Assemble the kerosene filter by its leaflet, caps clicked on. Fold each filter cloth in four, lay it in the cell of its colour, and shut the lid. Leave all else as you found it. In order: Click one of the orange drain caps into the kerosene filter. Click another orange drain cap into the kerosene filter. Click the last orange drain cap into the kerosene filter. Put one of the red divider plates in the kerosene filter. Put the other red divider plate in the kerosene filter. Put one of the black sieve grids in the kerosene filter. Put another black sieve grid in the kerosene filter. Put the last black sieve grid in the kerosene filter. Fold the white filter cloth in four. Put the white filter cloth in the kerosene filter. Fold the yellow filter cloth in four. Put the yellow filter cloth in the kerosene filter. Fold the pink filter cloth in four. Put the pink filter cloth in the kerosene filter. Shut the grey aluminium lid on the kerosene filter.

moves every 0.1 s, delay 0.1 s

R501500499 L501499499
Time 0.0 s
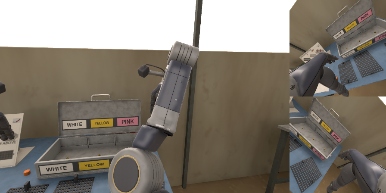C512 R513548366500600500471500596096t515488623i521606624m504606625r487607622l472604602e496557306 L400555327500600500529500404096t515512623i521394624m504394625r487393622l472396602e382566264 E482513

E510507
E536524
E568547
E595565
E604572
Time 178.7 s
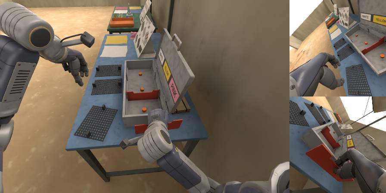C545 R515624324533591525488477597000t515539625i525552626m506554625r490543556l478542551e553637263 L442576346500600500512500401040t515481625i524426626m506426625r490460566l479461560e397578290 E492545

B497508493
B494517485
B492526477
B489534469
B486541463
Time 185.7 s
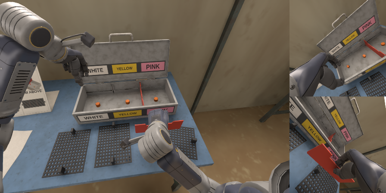C545 R516624324533591525488478597000t515539625i524552626m506553624r490543556l478542551e555637262 L442576346500600500512500401040t515481625i524426626m506426625r490460566l479461560e400578289 E492545

B504509497
hold
hold
hold
hold
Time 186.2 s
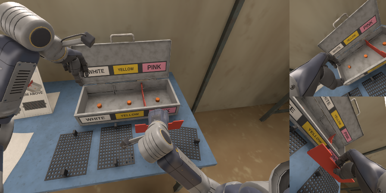C545 R515624324532591525489477597000t515539625i524552626m506553624r490543556l478542551e552637263 L442576346500600500512500401040t515481625i524426626m506426625r490460566l479461560e397578290 E492545

Rt504524490m500492496
hold
hold
hold
E502500
E514500
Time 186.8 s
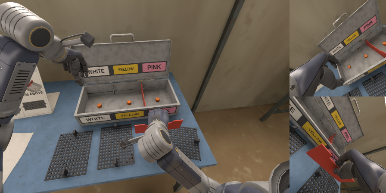C545 R515624324533591525488477597000t515539625i524552626m507553624r490543556l478542551e553637263 L442576346500600500512500401040t515481625i524426626m506426625r490460566l479461560e397578290 E492545

E529500
E535500
hold
hold
hold
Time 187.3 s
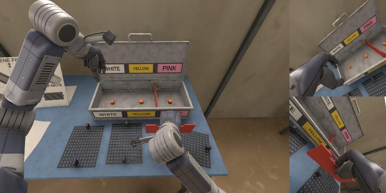C545 R527624321536591521501478597000t515539625i524552626m507553624r490543556l478542551e557637256 L457576352500600500499500400040t515481625i524426626m506426625r490460566l479461560e406578302 E499545

Ri498490497
hold
hold
hold
R499498499500499500500
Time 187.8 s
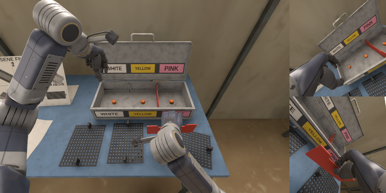C545 R528624321536591520502478597000t515539625i525552626m507554624r490543556l478542551e557637255 L458576353500600500498500400040t515481625i524426626m506426625r490460566l479461560e407578303 E500545

R498496500500497500500
R496492500500494500500
R494488501500492500500
R492485502500489499500
R490484503499486499500
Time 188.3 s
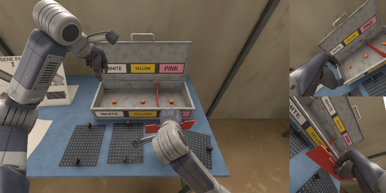C545 R526620322534591524492478597000t515539625i525552626m507554624r490543556l478542551e557636259 L458576353500600500498500400040t515481625i524426626m506426625r490460566l479461560e407578303 E500545

R488484504499485500500
R488485506499485500500
R488489511499485499500
R487493515500485499500
R487497518500485500500
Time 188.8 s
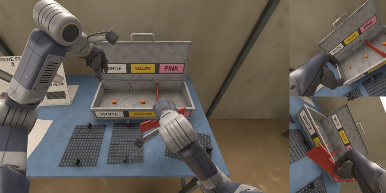C545 R519613327528591530465480591000t515539625i525552626m507554624r490543556l478542551e558632269 L458576353500600500498500400040t515481625i524426626m506426625r490460566l479461560e407578303 E500545

R487499520499485500500
R488499521499485500500
R487499520500485500500
R487499520500485500500
R487499521500485500500
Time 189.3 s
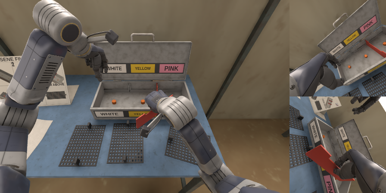C545 R511612338519592536440482578000t515539625i525552626m507554624r490543556l478542551e560629274 L458576353500600500498500400040t515481625i524426626m506426625r490460566l479461560e407578303 E500545

R487499521499485500500
R487499521499485499500
R487499520500485499500
R487499520500485500500
R487499520499485500500
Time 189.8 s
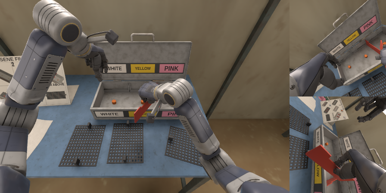C545 R504612351510592538420485558000t515539625i525552626m507554624r490543556l478542551e562623282 L458576353500600500498500400040t515481625i524426626m506426625r490460566l479461560e407578303 E500545

R487499521499485500500
R487499521500485500500
R487500521500484500500
R487499521499485500500
R488499521499485500500
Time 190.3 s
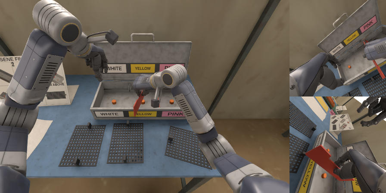C545 R496613363499593537406486533000t515539625i525552626m507554624r490543556l478542551e561616291 L458576352500600500498500400040t515481625i524426626m506426625r490460566l479461560e407578303 E500545

R487499521500485499500
R486499521500486499500
R484500520500488500500
R483502519500490500500t505524489
R480505517500493500500
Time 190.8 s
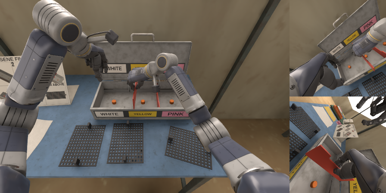C545 R488613375491593535401487508000t515539625i525552626m507554624r490543556l478542551e556604301 L458576352500600500498500400040t515481625i524426626m506426625r490460566l479461560e407578302 E500545

R477506516500496500500
R479506513
R483505509
R488503506
R494501503
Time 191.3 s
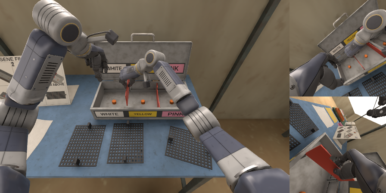C545 R477616383489594534401488503000t515539625i525552626m507554624r490543556l478542551e547595306 L458576352500600500498500400040t515481625i524426626m506426625r490460566l479461560e407578302 E500545

R498500500
hold
R501499499
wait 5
R501498498
hold
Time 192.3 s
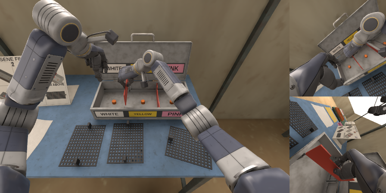C545 R476617384489593534401488503000t515539625i525552626m507554624r490543556l478542551e545594306 L458576352500600500498500400040t515481625i524426626m506426625r490460566l479461560e407578302 E500545

hold
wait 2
R501500498
R502502498
R502503499500501500500
R501504499
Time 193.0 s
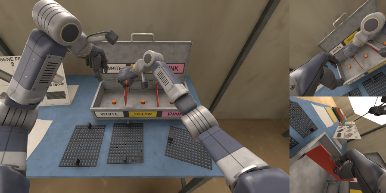C545 R476617384490593534401488503000t515539625i525552626m507554624r490543556l478542551e545595306 L458576352500600500498500400040t515481625i524426626m506426625r490460566l479461560e407578302 E500545

R501505498500501500500
R501506498
R501506499
R501506499e502500500
R501506498
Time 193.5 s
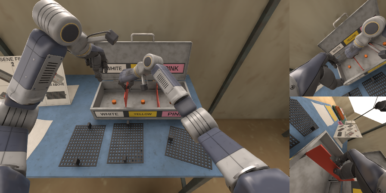C545 R476621384490594534401488504000t515539625i525552626m507554624r490543556l478542551e545596305 L458576352500600500498500400040t515481625i524426626m506426625r490460566l479461560e407578302 E500545

R501506499
R500505499
R501504498
R501503498
R501502499
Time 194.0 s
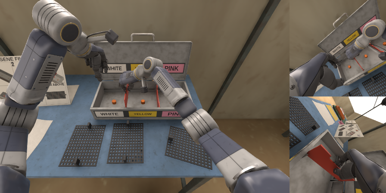C545 R476624384490594534401488504000t515539625i525552626m507554624r490543556l478542551e546597305 L458576352500600500498500400040t515481625i524426626m506426625r490460566l479461560e407578302 E500545

R501501499
R501500498
hold
hold
R501500499
R501502499
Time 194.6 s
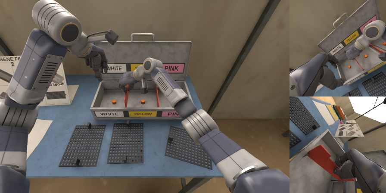C545 R476625384490594534401488504000t515539625i525552626m507554624r490543556l478542551e546598304 L458576352500600500498500400040t515481625i524426626m506426625r490460566l479461560e407578302 E500545

R501505499
R501507498
R500510498
R501512499
R501514499
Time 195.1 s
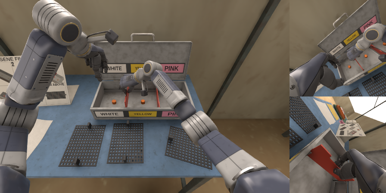C545 R476630384490594534401488504000t515539625i525552626m507554624r490543556l478542551e545599304 L458576352500600500498500400040t515481625i524426626m506426625r490460566l479461560e407578302 E500545

R501514498
R501514498
R500513499
R500511499
R501508498
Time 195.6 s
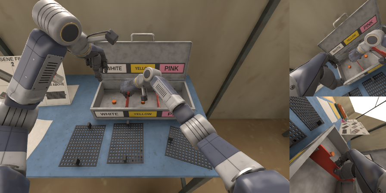C545 R476638384490594534401488504000t515539625i525552626m507554624r490543556l478542551e545602302 L458576352500600500498500400040t515481625i524426626m506426625r490460566l479461560e407578302 E500545

R501505498
R501502499
R501501499
hold
hold
R501500499t504519493i498494498m499494497
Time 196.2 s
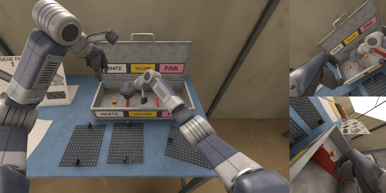C545 R476640384490593534401488504000t515539625i525552626m507554624r490543556l478542551e544603302 L458576352500600500498500400040t515481625i524426626m506426625r490460566l479461560e407578303 E500545

R501499499t501506498i499498499m499498499
Rt500499500i500501500m500501500
Rt500498500i500502500m500502500
R501496499t500497500i500503500m501503500
R501491498t500496500i500504500m500504500
R501483498t500489499i500517500m500511500r500498504l501498503
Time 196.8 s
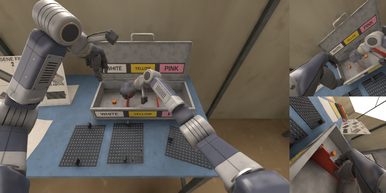C545 R476639384490594534401488504005t515536625i525555626m507557625r490543556l478542551e544602302 L458576352500600500498500400040t515481625i524426626m506426625r490460566l479461560e407578302 E500545

R501477498501500500500i500512499m499511500r500499504l500499503
R501471496t500493500i498509499r500498507l501498506
R501470491501500500500l500499504
R502477480504499499500i499501500m500501501r500500504
R503486469506499499500r500500502l500500502e518518490
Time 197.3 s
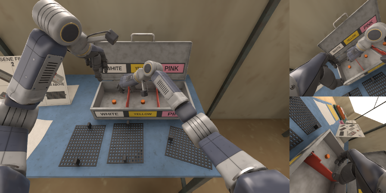C545 R476626381490593536401488504028t515525625i524569626m506568625r490540563l478540557e546601303 L458576352500600500498500400040t515481625i524426626m506426625r490460566l479461560e407578302 E500545

R504494462507499498500r500500502
R504497458507499498500r500500502l501500502
R503499456507498498500
R503499457508498498500r500500501
R503499458508499498500
